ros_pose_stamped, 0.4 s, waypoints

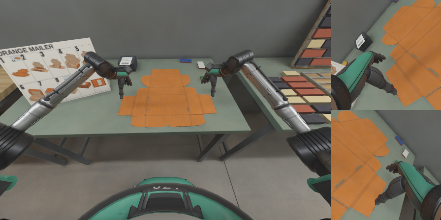R 577 -233 937, -8 0 -100, 98 19 -8, 96, tips 15 -12 123, 21 106 124, 4 106 125, -13 107 122, -28 104 102. L 567 215 930, -9 2 -100, -98 15 9, 96, tips 15 12 123, 21 -106 124, 4 -106 125, -13 -107 122, -28 -104 102. Base. Head 0 48. Camera 111 0 1340, 61 0 -79, 0 -100 0
right_pose: {position: {x: 0.5774, y: -0.2333, z: 0.9366}, orientation: {x: -0.635, y: -0.771, z: 0.027, w: 0.029}}
right_gripper: {position: 0.0960}
right_thumb: {thumb_x: 0.0150, thumb_y: -0.0120, thumb_z: 0.1231}
right_index: {index_x: 0.0211, index_y: 0.1057, index_z: 0.1242}
right_middle: {middle_x: 0.0040, middle_y: 0.1062, middle_z: 0.1253}
right_ring: {ring_x: -0.0125, ring_y: 0.1067, ring_z: 0.1216}
right_little: {little_x: -0.0282, little_y: 0.1044, little_z: 0.1022}
left_pose: {position: {x: 0.5665, y: 0.2152, z: 0.9304}, orientation: {x: 0.651, y: -0.758, z: -0.038, w: 0.025}}
left_gripper: {position: 0.0960}
left_thumb: {thumb_x: 0.0151, thumb_y: 0.0120, thumb_z: 0.1231}
left_index: {index_x: 0.0211, index_y: -0.1057, index_z: 0.1242}
left_middle: {middle_x: 0.0040, middle_y: -0.1062, middle_z: 0.1253}
left_ring: {ring_x: -0.0125, ring_y: -0.1069, ring_z: 0.1215}
left_little: {little_x: -0.0281, little_y: -0.1044, little_z: 0.1022}
base: {forward: 0.0000, left: 0.0000, turn_left: 0.000}
head: {pan: -0.001, tilt: 0.837}

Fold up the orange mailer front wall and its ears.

right_pose: {position: {x: 0.5762, y: -0.2358, z: 0.8919}, orientation: {x: -0.632, y: -0.774, z: 0.027, w: 0.029}}
right_thumb: {thumb_x: 0.0149, thumb_y: -0.0119, thumb_z: 0.1231}
right_index: {index_x: 0.0211, index_y: 0.1056, index_z: 0.1243}
right_middle: {middle_x: 0.0039, middle_y: 0.1062, middle_z: 0.1253}
right_ring: {ring_x: -0.0126, ring_y: 0.1067, ring_z: 0.1216}
left_pose: {position: {x: 0.5608, y: 0.2131, z: 0.8862}, orientation: {x: 0.654, y: -0.755, z: -0.038, w: 0.025}}
left_thumb: {thumb_x: 0.0150, thumb_y: 0.0120, thumb_z: 0.1231}
base: {forward: 0.0000, left: -0.0001, turn_left: 0.000}
